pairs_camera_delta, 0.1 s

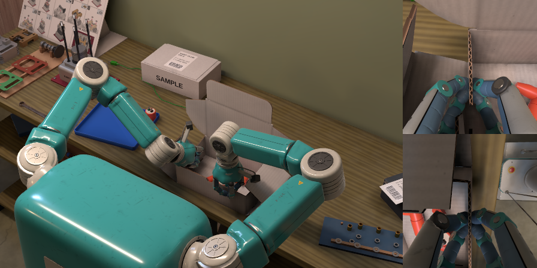R 79 165 1707, 6 72 69, -98 17 -9, 2, tips 0 -7 122, 8 0 123, 0 9 122, -7 0 123. L -18 65 1864, 44 8 89, 83 -42 -37, 1, tips 0 7 121, 7 0 124, 0 -7 122, -8 0 122. Base. Camera 1296, -1 -76 -64

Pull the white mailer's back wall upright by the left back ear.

R: position x=+1 y=+0 z=+2 rotation rx=+0.1 ry=+0.1 rz=+0.0 grip=-2 thumb thumb_x=+0 thumb_y=+15 thumb_z=-10 index index_x=-23 index_y=-4 index_z=-16 middle middle_x=+0 middle_y=-17 middle_z=-10 ring ring_x=+21 ring_y=-4 ring_z=-15 | L: position x=-1 y=+8 z=+8 rotation rx=+1.8 ry=+1.9 rz=-0.5 grip=-1 thumb thumb_x=+0 thumb_y=-26 thumb_z=-22 index index_x=-41 index_y=+0 index_z=-43 middle middle_x=+0 middle_y=+38 middle_z=-40 ring ring_x=+37 ring_y=+0 ring_z=-38 | base forward=+0 left=+0 turn_left=+0.0
